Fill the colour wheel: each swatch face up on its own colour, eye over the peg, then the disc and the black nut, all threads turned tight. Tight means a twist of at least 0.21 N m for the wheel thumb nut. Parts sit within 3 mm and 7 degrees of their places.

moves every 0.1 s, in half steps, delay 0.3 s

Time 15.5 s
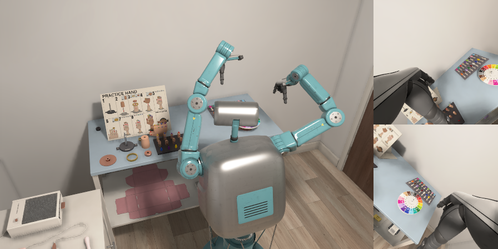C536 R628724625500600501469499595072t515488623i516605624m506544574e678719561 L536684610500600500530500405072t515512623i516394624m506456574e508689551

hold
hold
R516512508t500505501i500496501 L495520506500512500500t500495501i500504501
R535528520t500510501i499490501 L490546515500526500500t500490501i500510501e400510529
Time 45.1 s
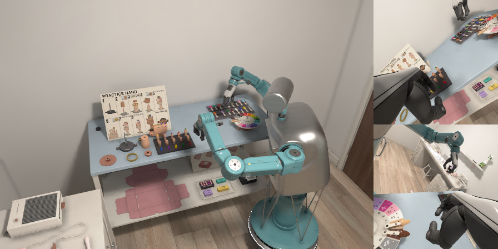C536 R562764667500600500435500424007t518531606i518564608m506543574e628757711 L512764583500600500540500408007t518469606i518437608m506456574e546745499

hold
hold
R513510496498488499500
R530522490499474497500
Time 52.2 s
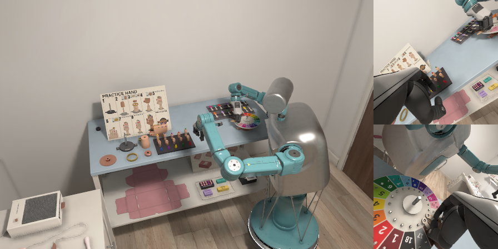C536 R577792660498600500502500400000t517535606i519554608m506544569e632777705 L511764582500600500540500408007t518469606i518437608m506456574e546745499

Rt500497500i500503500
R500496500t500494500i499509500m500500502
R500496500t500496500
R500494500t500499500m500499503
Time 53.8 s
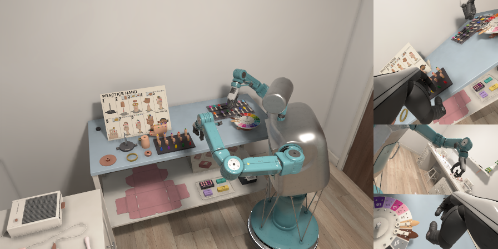C536 R566767666500600500438500422007t517531606i518563608m506543574e629764709 L511764584500600500540500409007t518469606i518437608m506456574e545744500

hold
hold
B500500496
B499500486
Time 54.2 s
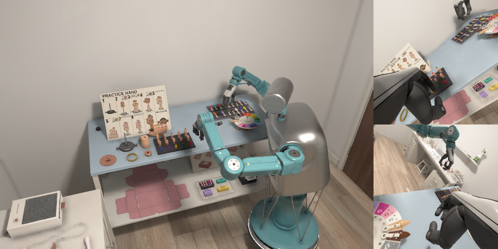C536 R562764668500600500427500431007t517531606i518563608m506543574e629759710 L511764584500600500540500409007t518469606i518437608m506456574e545744500

B497498472
B496497458
B495497447
B494496438
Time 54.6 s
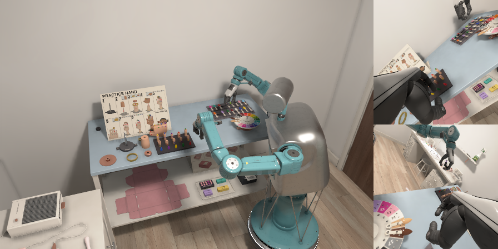C536 R565764670500600500426500433007t517531606i518563608m506543574e631759711 L512764588500600500538500407007t518469606i518437608m506456574e544744502

B493496432
B492496428
B493496428
B493496432
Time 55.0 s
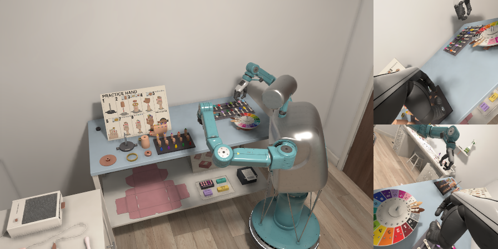C536 R586764686500600500415500447007t517531606i518563608m506543574e655759714 L519764613500600500521500402007t518469606i518437608m506456574e537744522

R498500499 B494496439
B495496449
B496497460
B497499473
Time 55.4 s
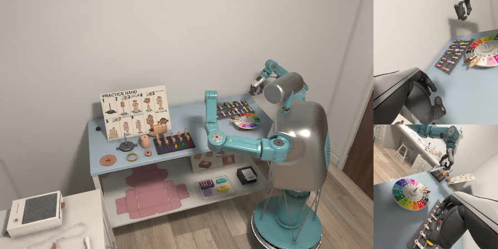C536 R615764700500600500406500466007t517531606i518563608m506543574e689759712 L534764643500600500500500400007t518469606i518437608m506456574e532744550

L501500498500500500500 B499500488
B500499492
B499498483
L501500503 B498496468
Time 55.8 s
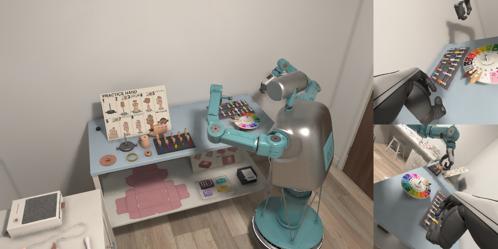C536 R631764704500600500403500476007t517531606i518563608m506543574e709759708 L545764657500600500489500401007t518469606i518437608m506456574e532744567

B497495454
B497494443
B497493434
B496492430
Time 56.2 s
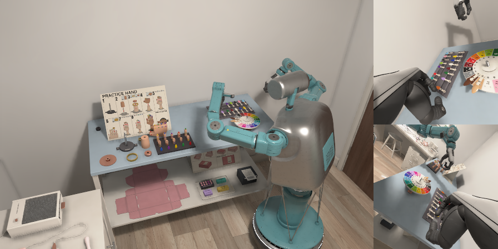C536 R641764706500600500401500483007t517531606i518563608m506543574e717759706 L551764666500600500482500402007t518469606i518437608m506456574e533744575

B495492428
B496492430
B496493436
B497494444
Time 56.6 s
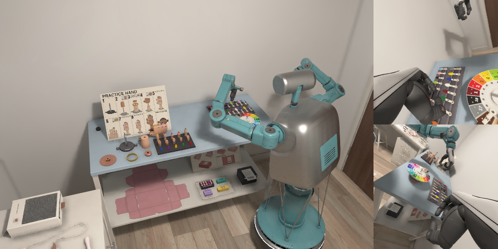C536 R671764710500600500400500504007t517531606i518563608m506543574e744759694 L575764689500600500463500407007t518469606i518437608m506456574e539744602

B497495454
B498496467
B499498482
hold
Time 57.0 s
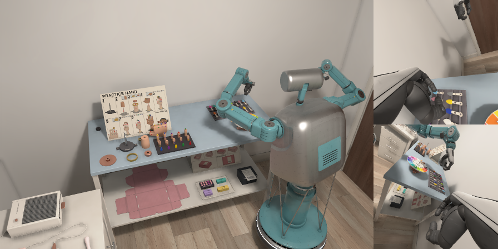C536 R700764708500600500403500522007t517531606i518563608m506543574e770759678 L602764705500600500446500416007t518469606i518437608m506456574e550744628

hold
hold
hold
L501524507500514500500
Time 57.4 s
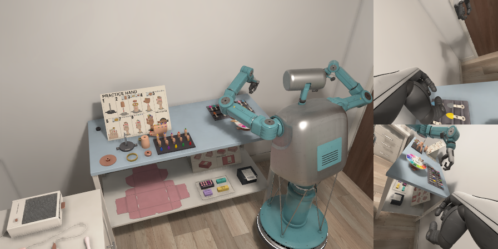C536 R707764707500600500404500527007t517531606i518563608m506543574e777759671 L608764708500600500442500419007t518469606i518437608m506456574e555744636

L500552513500530500500
L502588519500550500500
L502610521500566500500
L503616517500566500500
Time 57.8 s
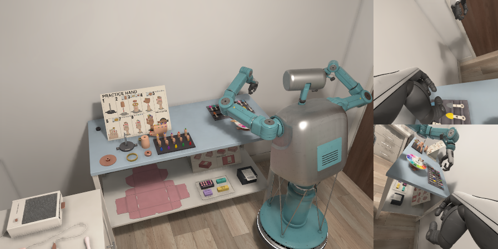C536 R707764706500600500404500527007t517531606i518563608m506543574e777759671 L608768709500600500436500423007t518469606i518437608m506456574e555745636

L502604510500552500500
L501572503502530501500
L500542500
L498518499
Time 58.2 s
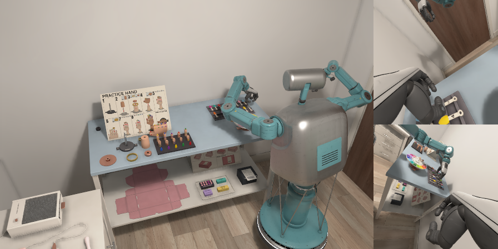C536 R707764707500600500404500527007t517531606i518563608m506543574e777759671 L609790712500600499410500457007t518469606i518437608m506456574e561758640

hold
hold
hold
hold
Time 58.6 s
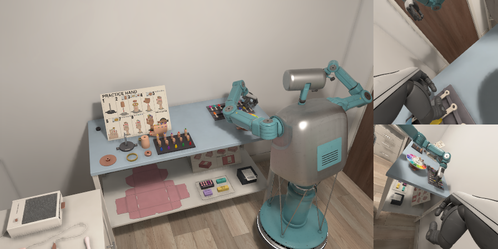C536 R707764707500600500404500527007t517531606i518563608m506543574e777759671 L609798713500600500406500465007t518469606i518437608m506456574e563763641

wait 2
L501510503500498500500
L503520504
L504524502500498500500
L502518501
L500510500
Le497494501
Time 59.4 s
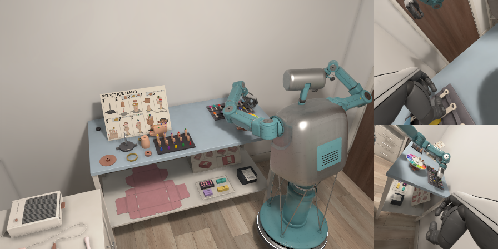C536 R707764707500600500404500527007t517531606i518563608m506543574e777759671 L609800713500600500407500464007t518469606i518437608m506456574e564764641

hold
hold
Lt499497500i500503500
Lt500495500i501505500
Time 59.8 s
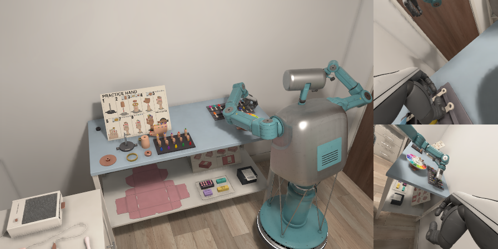C536 R707764707500600500404500527007t517531606i518563608m506543574e777759671 L609803713500600500407500463007t518469606i518437608m506456574e564765641

Li501505500
Lt500497500i501505500
Li500505500
Lt500499500i500505500
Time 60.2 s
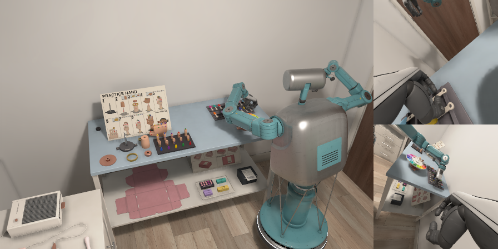C536 R707764707500600500404500527007t517531606i518563608m506543574e777759671 L609802713500600500407500463002t518466606i518440608m506456574e563765641

Lt500498500i500505499
Lt500501499i500502499
L500498500t500499498i500502498m500500498
L500484500t500498498i500503498m500500497
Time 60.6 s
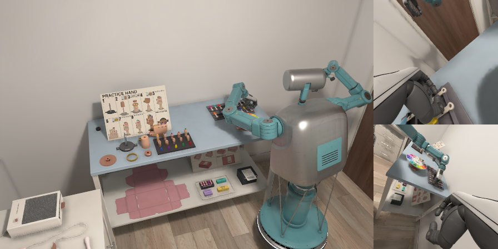C536 R707764707500600500404500527007t517531606i518563608m506543574e777759671 L609802713500600500407500463000t518464607i519445609m506456574e563765641

L500464500500496500500t500497499m500500497
L497432489500478500500m500500497
L490404472500458500500m500500497
L479396449500446500500
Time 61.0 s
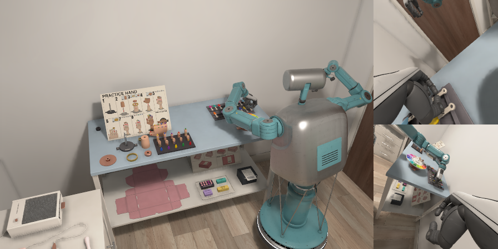C536 R707764707500600500404500527007t517531606i518563608m506543574e777759671 L609800713500600500407500463000t517465606i519446608m506456572e563764641

L472400427498440499500e428450439
L468410414498444499500e430450430
L467420411498450499500e442454432
L472440427499464497500
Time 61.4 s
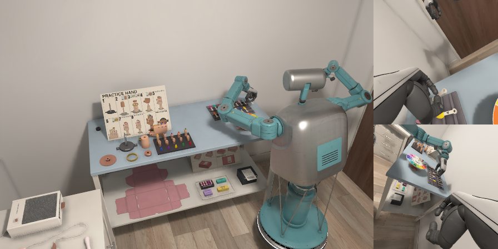C536 R707764707500600500404500527007t517531606i518563608m506543574e777759671 L606781705499600500423500436000t517465606i519446608m507456569e554757635

L480460447498476499500
L490482472
L497496492498496499500
L500500500
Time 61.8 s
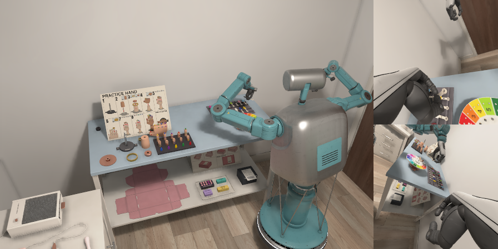C536 R707764706500600500404500527007t517531606i518563608m506543574e777759671 L600765689500600501447501415000t517465606i519446608m507456568e542748621

hold
L498500499
L488506492
L472516479499500502500
L450530461
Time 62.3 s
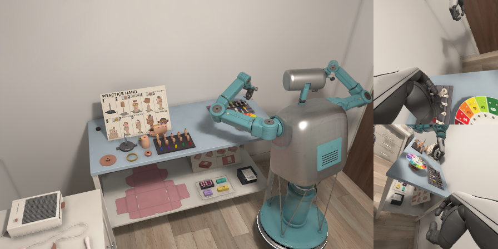C536 R707764707500600500404500527007t517531606i518563608m506543574e777759671 L599764686500600500451500413000t517465606i519446608m507456568e540746619

L434544448500498500500
L430558444502498501500
L438568450501498503500
L462570469
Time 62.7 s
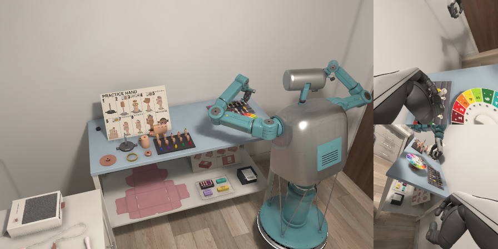C536 R707764707500600500404500527007t517531606i518563608m506543574e777759671 L593767682499600500451500413000t517465606i519446608m507456568e537749613

L484568487499498502500e494520463
L496552498
L498530499
L500514500
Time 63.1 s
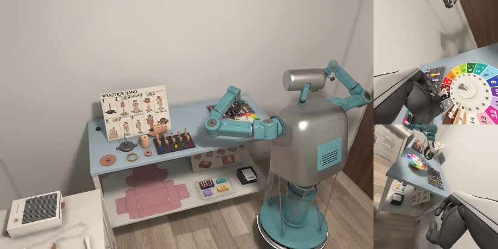C536 R707764706500600500404500527007t517531606i518563608m506543574e777759671 L581781672499600501452500412000t517465606i519446608m507456568e531756595

hold
hold
hold
hold
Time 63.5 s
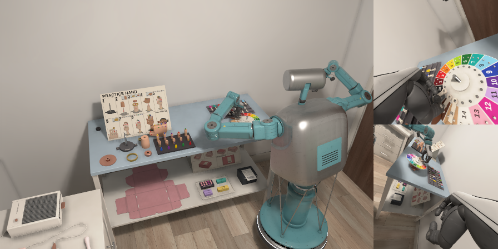C536 R707764707500600500404500527007t517531606i518563608m506543574e777759671 L580789672498600501453500412000t517465606i519446608m507456568e531758592

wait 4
L500504500
L499508502
L500510504
L500510504
L501510503
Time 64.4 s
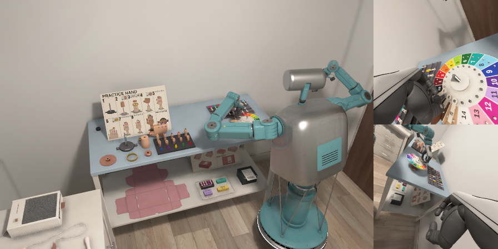C536 R707764707500600500404500527007t517531606i518563608m506543574e777759671 L580789672498600501453500412000t517465606i519446608m507456568e531758592

L500508500
hold
L500502500
hold
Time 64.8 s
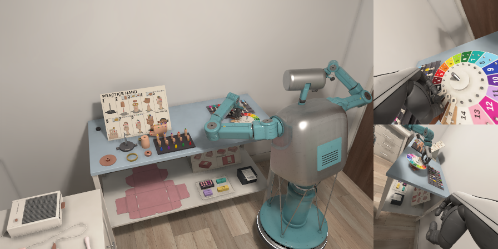C536 R707764707500600500404500527007t517531606i518563608m506543574e777759671 L580791673498600501453500412000t517465606i519446608m507456568e531759593

hold
L500500500t500499499i500501499
L500498500t500499500i500500501
Lt500501500i500499500
L500496500t500502500i500498500
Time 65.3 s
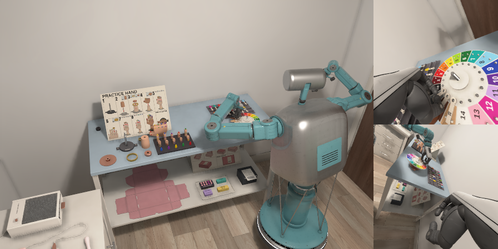C536 R707764707500600500404500527007t517531606i518563608m506543574e777759671 L580792673498600501453500412000t517465606i519446608m507456568e531760593

L500496500t500503500i500496499
L500496500t500506500i499491499m500500502
Lt500504500i499493500
L500494500t500501500m500500505
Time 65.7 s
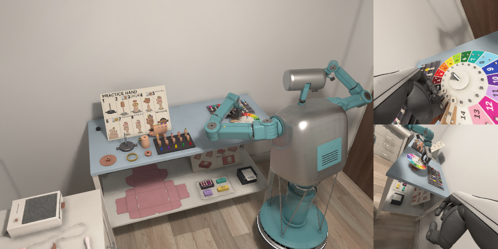C536 R707764707500600500404500527007t517531606i518563608m506543574e777759671 L580791673498600501453500412000t517465606i519445608m506456568e531760593

L500482500
L499464502m500500502
L498432513m500500501
L494408529498500499500
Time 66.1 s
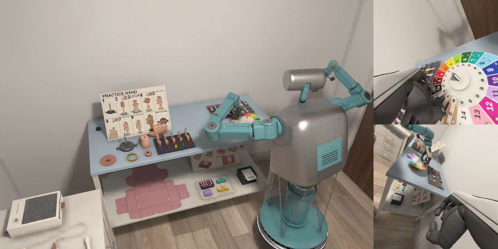C536 R707764707500600500404500527007t517531606i518563608m506543574e777759671 L580790673498600501453500412008t517470606i518437608m506456571e531759593

L490408560499500497500m500500501
L484422584e524462580
L485446578e525466569
L490466555500502500500
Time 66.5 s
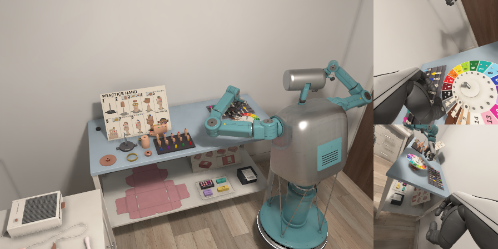C536 R707764707500600500404500527007t517531606i518563608m506543574e777759671 L580777675498600500453500412007t517469606i518437608m507457573e532754598

L494484529
L499496511
hold
L500500500
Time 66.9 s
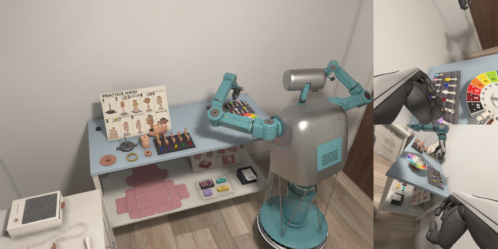C536 R707764707500600500404500527007t517531606i518563608m506543574e777759671 L577765690500600500452500412007t517469606i518437608m507457574e537748612

B500501499
B499506491
B498517476
B496528459
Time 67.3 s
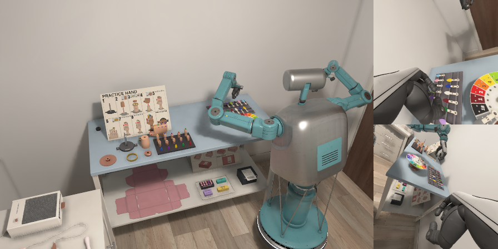C536 R707764707500600500404500527007t517531606i518563608m506543574e777759671 L577764692500600500452500413007t517469606i518437608m507457574e537748614

B495537446
B495543438
B495545435
B496543437
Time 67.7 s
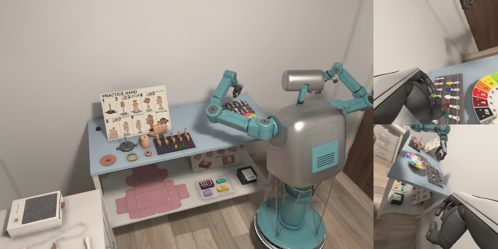C536 R711764698500600500406500535007t517531606i518563608m506543574e778759660 L580764695500600500444500417007t517469606i518437608m507457574e534748619

B496538444
B497530456
B498519472
B499507488
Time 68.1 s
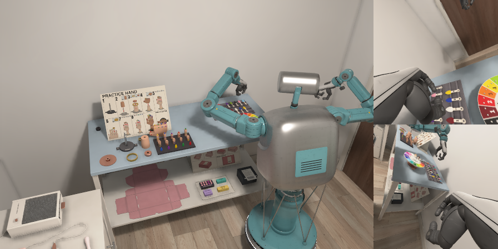C536 R717764679500600500415500553007t517531606i518563608m506543574e775759628 L588764701500600500429500430007t517469606i518437608m507457574e528748635

hold
hold
hold
hold
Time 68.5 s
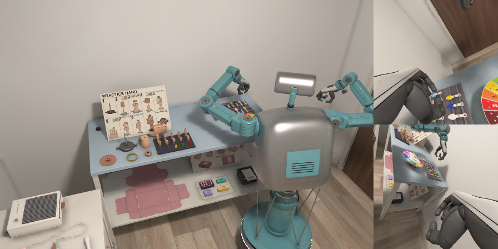C536 R718764671500600500419500559007t517531606i518563608m506543574e772759613 L591764703500600500424500435007t517469606i518437608m507457574e527748644

hold
hold
L497512519500504500500
L492528541500510500500
L488550568500516500500
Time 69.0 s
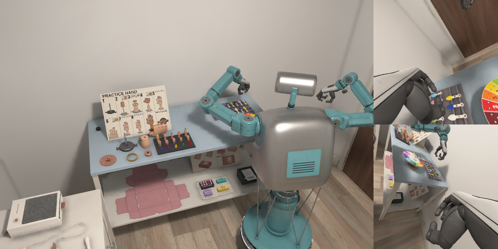C536 R718764672500600500419500559007t517531606i518563608m506543574e772759614 L591764703500600500424500435007t517469606i518437608m507457574e527748643

L485568587500524500500
L485582591500530500500
L486590585502532501500
L490592563502530501500
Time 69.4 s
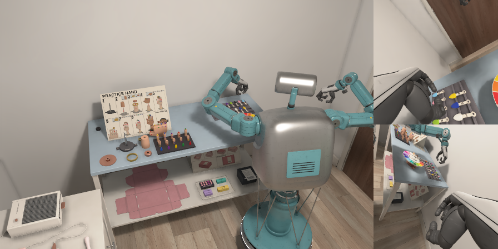C536 R718764671500600500419500559007t517531606i518563608m506543574e772759614 L589771714500600500419500442007t517469606i518437608m507457574e530750647

L494588538502526501500
L496566516
L498540504502504501500
L500516500
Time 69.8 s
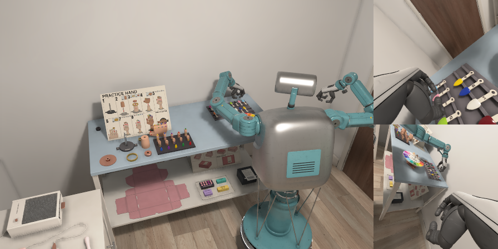C536 R718764672500600500419500559007t517531606i518563608m506543574e772759614 L587790729500600499408500462007t517469606i518437608m507457574e545756655

hold
hold
L500500500
hold
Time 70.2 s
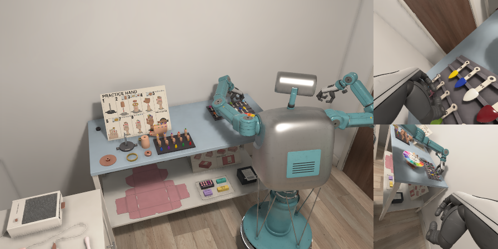C536 R718764671500600500419500559007t517531606i518563608m506543574e772759614 L587798730500600500406500465007t517469606i518437608m507457574e548760657

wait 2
L500510500500496500500
L499520502500494500500
L499524502
L500518500500498500500
L500510500
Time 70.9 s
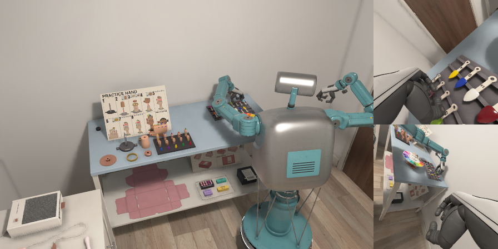C536 R718764671500600500419500559007t517531606i518563608m506543574e772759614 L587798730500600500407500464007t517469606i518437608m507457574e548760656

hold
hold
hold
Lt500495500i500505500
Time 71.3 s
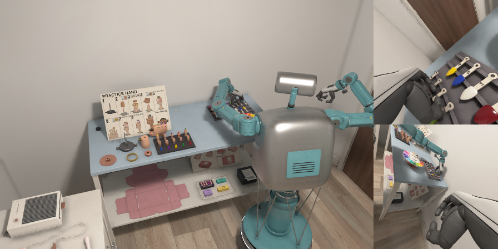C536 R718764671500600500419500559007t517531606i518563608m506543574e772759614 L587802730500600500407500463007t517469606i518437608m507457574e548762656

hold
Li501506500
Li501506500
Lt500499500i501506500
Lt500499500i500506499
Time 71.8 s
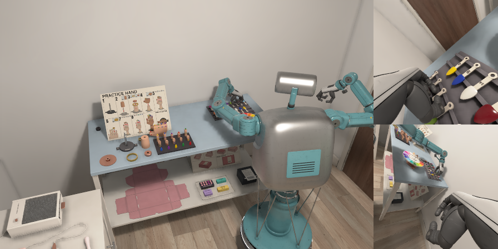C536 R718764671500600500419500559007t517531606i518563608m506543574e772759614 L587802730500600500407500463001t517465606i518441608m507457574e548762656

Lt500502499i500501498
Lt501500498i501502498m500500498
L500492500m500500497
L500476500t500497499i500502500m500500497
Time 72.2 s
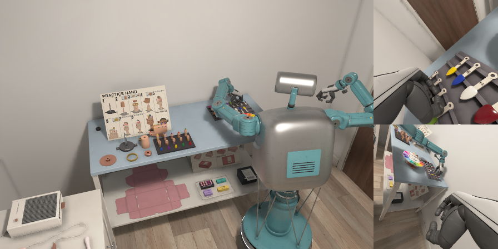C536 R718764671500600500419500559007t517531606i518563608m506543574e772759614 L587802730500600500407500463000t517465607i519446609m507457574e548762656

L501448494500496500500m500500497e483474494
L503416481500486500500m500500497e463464488
L507400461500476500500e446464474
L512398437501472498500
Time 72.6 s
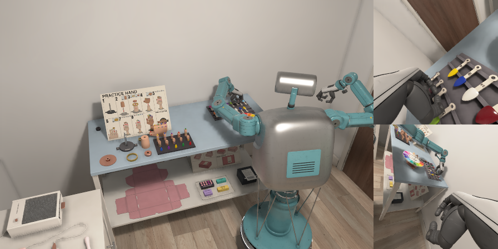C536 R718764672500600500419500559007t517531606i518563608m506543574e772759614 L587799730500600500407500462000t518465606i519446608m507456571e548761656

L515406418501472498500
L518414408498476499500
L516430416498480499500
L513450435498486499500
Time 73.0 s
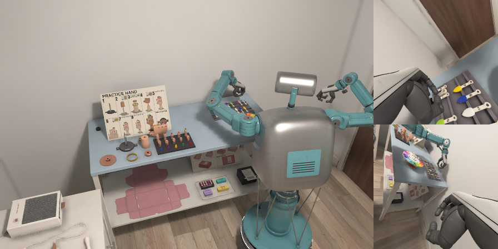C536 R718764671500600500419500559007t517531606i518563608m506543574e772759614 L589778720500600501415500447000t517465606i519446608m507456569e537754651

L507472461498492499500
L504488484
hold
L500500500
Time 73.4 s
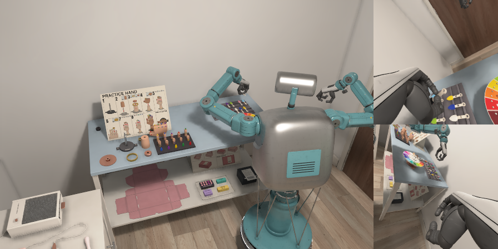C536 R718764671500600500419500559007t517531606i518563608m506543574e772759614 L592765704500600501423500436000t517465606i519446608m507456569e528749644

hold
L497504492
L493510474
L486520448e463508463
L478532419502500501500e446512439
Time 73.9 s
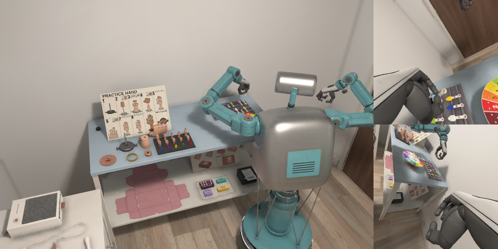C536 R718764671500600500419500559007t517531606i518563608m506543574e772759614 L592764703500600500423500436000t517465606i519446608m507456569e527748644

L475546404501500503500
L474556401501500503500
L479568422501500503500
L487576455
